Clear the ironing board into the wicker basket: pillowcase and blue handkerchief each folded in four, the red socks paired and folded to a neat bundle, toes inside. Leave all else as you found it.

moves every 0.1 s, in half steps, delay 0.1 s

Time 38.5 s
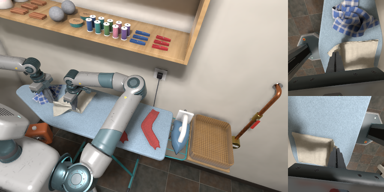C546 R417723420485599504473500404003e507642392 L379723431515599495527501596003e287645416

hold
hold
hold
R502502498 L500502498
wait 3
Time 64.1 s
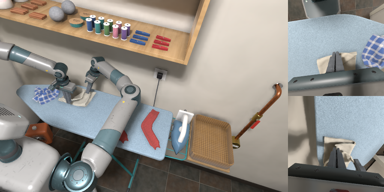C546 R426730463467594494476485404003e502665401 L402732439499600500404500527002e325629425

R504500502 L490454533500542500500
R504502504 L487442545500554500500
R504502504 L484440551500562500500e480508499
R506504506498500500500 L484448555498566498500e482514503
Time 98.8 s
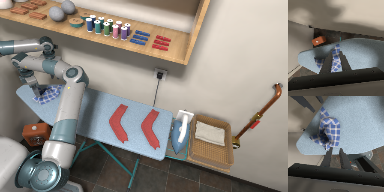C546 R354720440497600503565504424029e435648406 L368720483496600500600504501028e299650437

R510576499500502500500 L516578503
R510578497 L516578503
R508568497 L512568501500502500500
R506554496 L508554501
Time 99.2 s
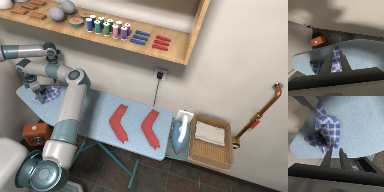C546 R355732440497600503565504424029e436654408 L370732484496600500600504501028e301657439

R504544496 L506544498
R504536498 L504536498
R502532498 L502532498
hold
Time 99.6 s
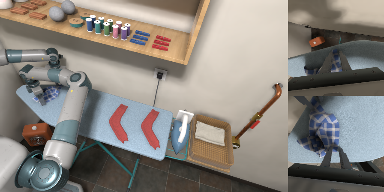C546 R356739440497600503565504424029e437659409 L371739484496600500600504500028e302662440

hold
L500508498
hold
R500508498500500500472 L500508498500500500472
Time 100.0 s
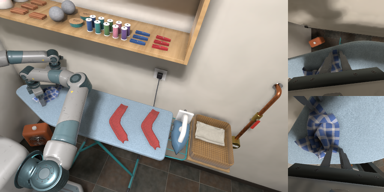C546 R356742440498600503565504424028e436660409 L371742484495600500600505500029e302663440

hold
R500508498
hold
R500506498 L502502496
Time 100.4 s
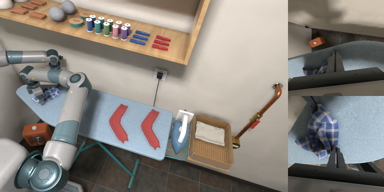C546 R356741440498600503565504424005e436660409 L371742484495600501600505500002e302663440

R500496500 L500492496498500496500
R498482502498500498500 L498478498
R496466504496500498500 L494462498498500494500e486482495
R494456504494500496500 L492452495500500494500
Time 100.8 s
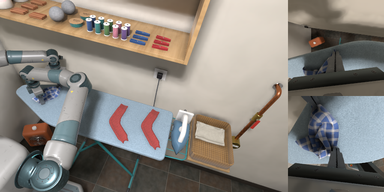C546 R356741441498600503565504424002e436659409 L371741484496600500600504500002e301662440

R494454502 L492452495500500494500
R496466500 L494466496
R500480500 L498480498
hold
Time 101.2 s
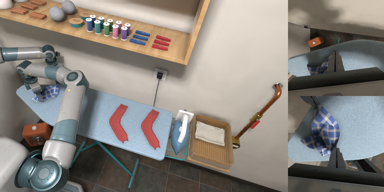C546 R355734442500600500565500424002e433656409 L369734484500600500600500500002e298659439

R502496500
hold
hold
hold
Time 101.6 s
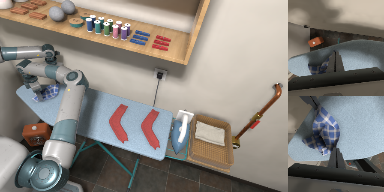C546 R355733442500600500565500424002e433656409 L369733484500600500600500500002e298658438

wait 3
R500500498
hold
hold
R503486488502490500500 L503486492500504496500
R508474476502478498500 L505474484503508492500
